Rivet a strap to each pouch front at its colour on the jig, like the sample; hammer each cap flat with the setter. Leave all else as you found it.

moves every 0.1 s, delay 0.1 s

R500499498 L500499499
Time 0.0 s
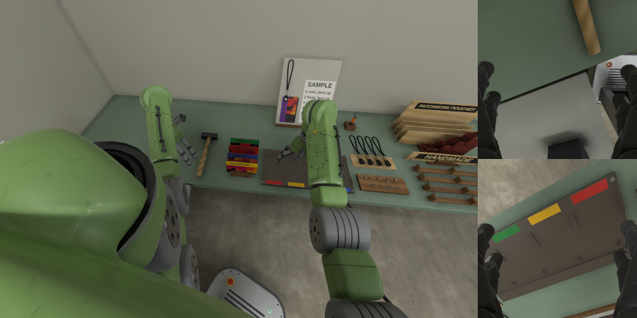C553 R558650356500600500414500552126t518426647i518574647m482574647r482426647e554603280 L439650372500600500586500448126t518574647i518426647m482426647r482574647e458605299 E532553

Lt500502499i500498499m500498499r500502499
Lt500510495i500490495m500490495r500510495
Lt500519488i500480489m500480489r500520489
Lt500523483i500476484m500476484r500524484
Lt500518485i500481486m500481486r500519486
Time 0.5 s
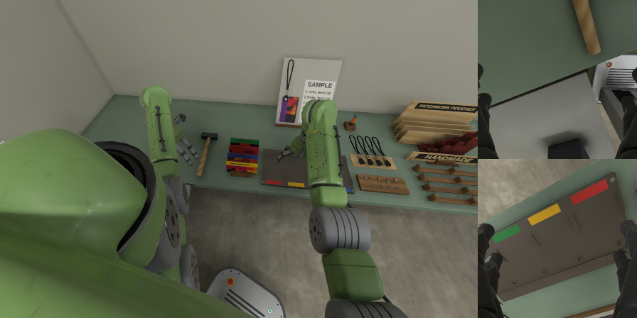C553 R558650356500600500414500552126t518426647i518574647m482574647r482426647e554603280 L438650372500600500586500448126t518588639i518413640m482413640r482587640e458605299 E532553

L501499498t500509491
Lt500503497
hold
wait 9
R502499497 L502498499t500499500i500501500m500501500r500499500
R507499491t500506500i500494500m500494500r500506500 L509497498500502500500t500493505i500507504m500507504r500493504
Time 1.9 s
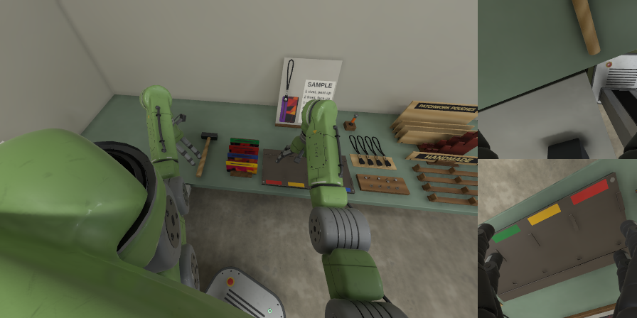C553 R558650356500600500414500552126t518426647i518574647m482574647r482426647e554603280 L439650372500600500586500448126t518601627i518400630m482400630r482600630e458605299 E532553

R514498483t500512500i500489500m500489500r500511500 L519494498500505500500t500488510i500512508m500512508r500488508e506502499
R523497474500499500500t500511500i500489500m500489500r500511500e504504492 L531492498500509500500t500488510i500513508m500513508r500487508e510503499
R530497466t500509499i500489499m500489499r500510499 L540490497500511500500t500489509i500510507m500510507r500490507
R534497461501499500500t500506500i500489500m500489500r500511500e507507484 L546489496500512500500t500491504i500513506m500513506r500487506e514500498
R535497459500499500500t500505500i500489500m500489500r500511500 L549490493500513500500t500499500i500501501m500501501r500499501
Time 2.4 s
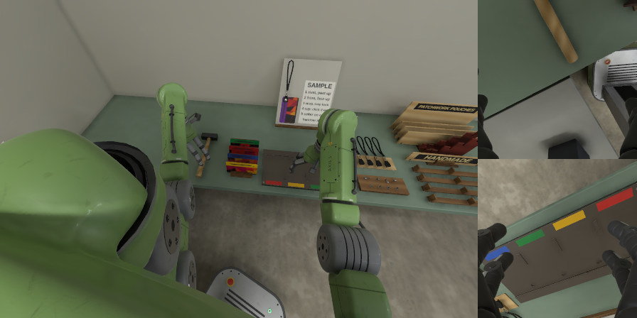C553 R571649341500600500414500551100t518441647i518557647m482557647r482443647e559608268 L456647371500600500576500435126t518584640i518417641m482417641r482583641e464606297 E532553

R535496459500499500500t500505500i500488500m500488500r500512500e507504484 L549490492500514499500t500498501i500505502m500505502r500495502e514500496
R535497459499499500500t500507500i500489498m500489498r500511498e507504488 L548491489500514499500t500485507i500524508m500524508r500476508e513500496
R536497459500499500500t500508500i500489493m500489493r500511493e507505489 L547493487500514499500t500502499i500498499m500498499r500502499e513499494
R536497459500499500500t500509500i500488487m500488487r500512487 L548494484500514499500t500499501i500499500m500499500r500501500
R536497459500498500500t500509497i500488486m500488486r500512486 L547495481500515500500t500505499i500488496m500488496r500512496e512500493
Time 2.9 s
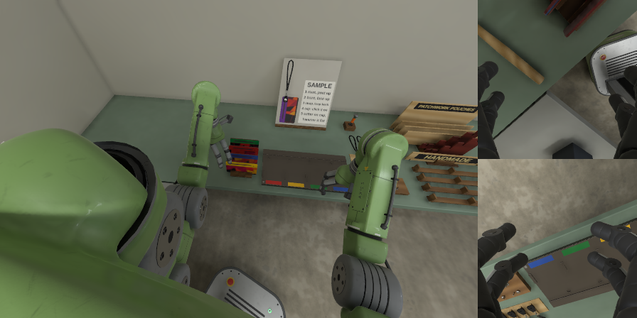C553 R589647322500600500413499549074t518451647i518540642m482540642r482460642e564613256 L480643366500600500558500418126t518580642i518426645m482426645r482574645e469606295 E532553

R535497459t500509494i500490491m500490491r500510491 L546496478500515500500t500503499i500493497m500493497r500507497
R535497459t500509490i500497496m500497496r500504496 L544498476499514499500
R536497459499499499500t500511487i500497499m500497499r500503499 L543499476499514499500e510502492
R535497460t500510490e503498490 L539500477500513499500e509504494
R535497461499499500500t500510498i500490496m500490496r500510496 L534500479500511499500
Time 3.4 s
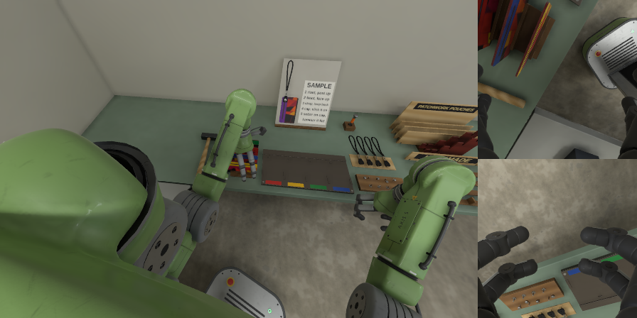C553 R608646301500600501412499547046t518467634i518529631m482529631r482471631e567612242 L505642355500600500533501406126t518584640i518417641m482417641r482583641e475606290 E532553

R535497460499499500500t500494506i500499500m500499500r500501500 L525500484500508499500
R535497459499499499500t500497500 L517500489500506499500
R534496460500498499500t500500496 L508499494
R534496461
R534497460t500501499i500497499m500497499r500503499
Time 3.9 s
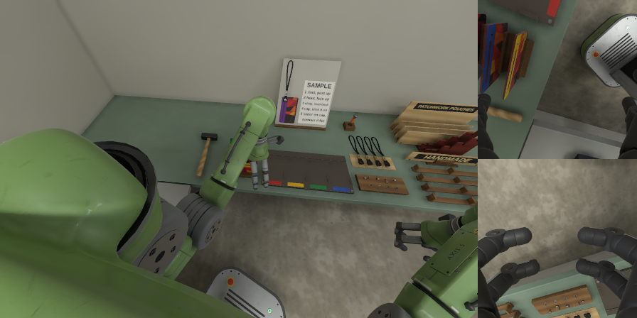C553 R627645279500600501411499545042t518470632i518527631m482527631r482473631e571610234 L515642349500600501522501403126t518584640i518417641m482417641r482583641e478607287 E532553

R534497461499499500500t500508497i500484493m500484493r500516493
R532496464t500501499i500501500m500501500r500499500
R528497468499499499500
R520498475t500497501
R513498483
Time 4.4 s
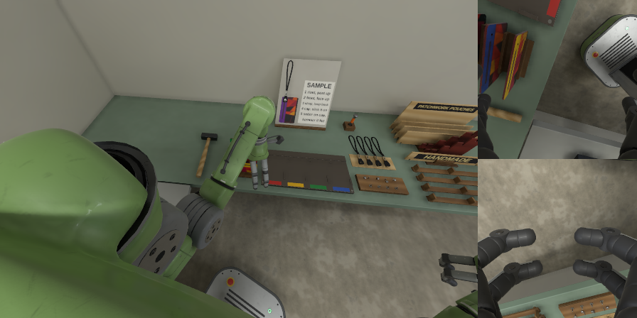C553 R645643260499600500410499543037t518472630i518525630m482525630r482475630e578606230 L515642349501600501522500403126t518584640i518417641m482417641r482583641e477607287 E532553

R506498492
hold
R498499500
hold
hold
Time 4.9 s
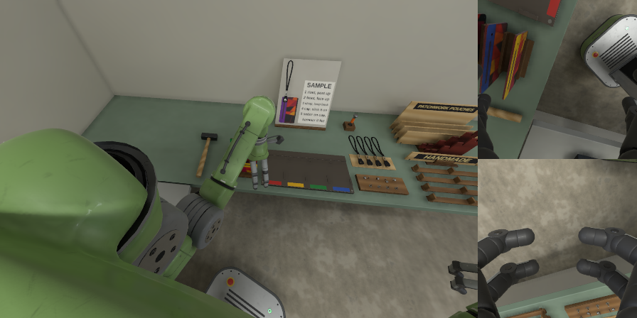C553 R647643257500600500410500543040t518472631i518528631m482528631r482472631e580606229 L515642349501600501522500403126t518584640i518417641m482417641r482583641e478607287 E532553

hold
R499499499
R498498499
hold
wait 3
L501500499
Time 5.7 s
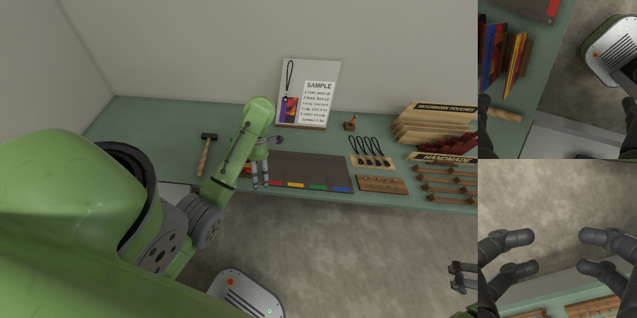C553 R647643257500600500410500543040t518472631i518528631m482528631r482472631e580606229 L515642349501600501522500403126t518584640i518417641m482417641r482583641e478607287 E532553

L504502497499501498500
L508505495498501496500
Re500497500 L511507494498502494500
L515508492498502492500
L519509491498502490500
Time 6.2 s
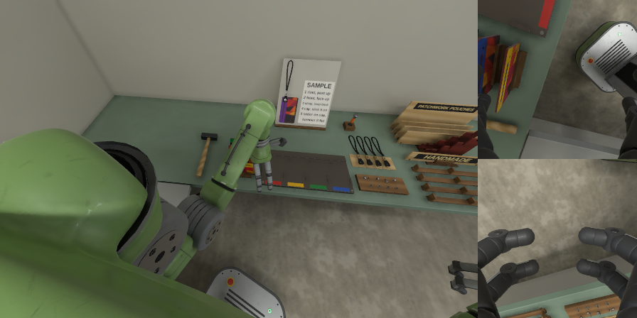C553 R647643257500600500410500543040t518472631i518528631m482528631r482472631e580605229 L520644347507600498520496402126t518584640i518417641m482417641r482583641e478608287 E532553

L523510490498503487500
L527510489499504485500e497513495
L530510489500504484500e496512492
Re501500501 L532508489501503482500e495514491
L533506490501503480500
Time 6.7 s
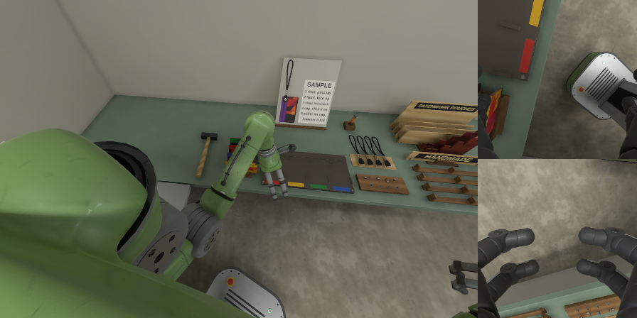C553 R647642257500600500410500543040t518472631i518528631m482528631r482472631e580604229 L536649342532595495512491401126t518584640i518417641m482417641r482583641e476614284 E532553

L534503492503503479500
L533500494506502478500
L531496496508501477500
L528492498510501476500
L525488500513499476500
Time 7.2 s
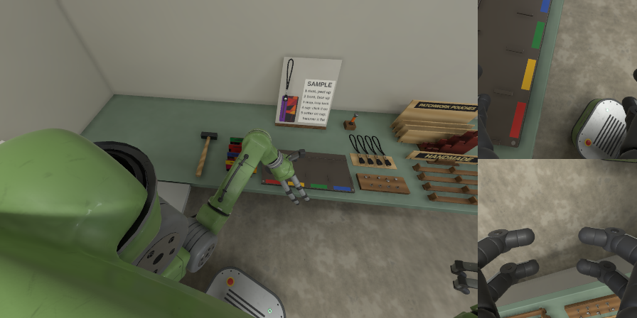C553 R647641257500600500410500543040t518472631i518528631m482528631r482472631e580603229 L555648339566575501505497400126t518584640i518417641m482417641r482583641e473623278 E532553

L520484503515497476500
L514480505516495477500
L507477507518493478500
L501477505518491479500
L498482498512490479500
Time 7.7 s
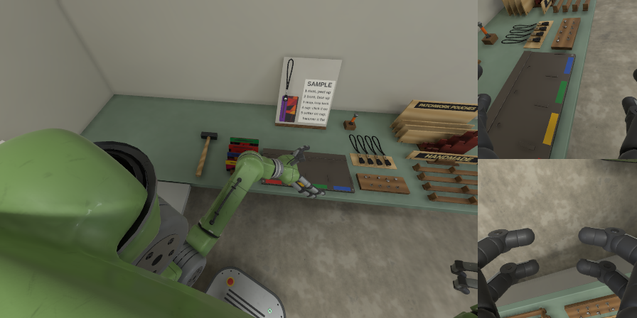C553 R647641257500600500410500543040t518472631i518528631m482528631r482472631e580603229 L564637342589538525517523404126t518584640i518417641m482417641r482583641e466631267 E532553

L495491486505491479500
L491495478501491480500
L485495475500490481500
L478496478499489483500
L472499482499488486500
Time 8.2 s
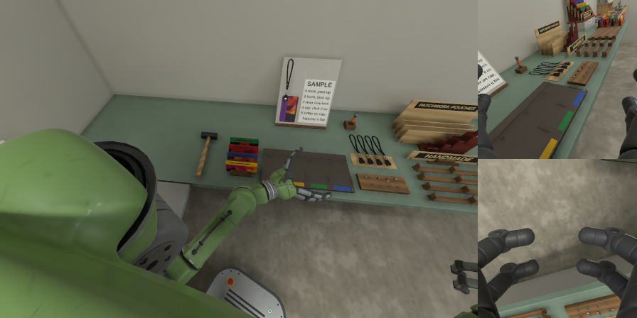C553 R647641257500600500410500543040t518472631i518528631m482528631r482472631e580603229 L560631334590504544543519412126t518584640i518417641m482417641r482583641e452634253 E532553

L467501486498487489500
L463502490497486491500
L461503493497486493500
L461504495496486495500
L461506497496487497500
